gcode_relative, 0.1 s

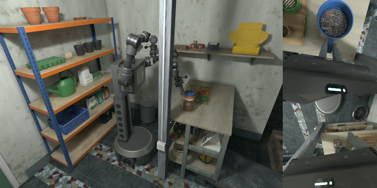R 285 -20 504, 0 0 -100, 0 100 0, 110. L 579 22 196, 42 -7 -91, -16 -99 1, 17. Base. Camera 691 -1516 969, -30 83 -47, 95 32 -4

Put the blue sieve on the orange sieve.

T2 G91 G1 X-0.3 Y0.2 Z-0.2 A0.0 B0.0 C0.0 S45.7
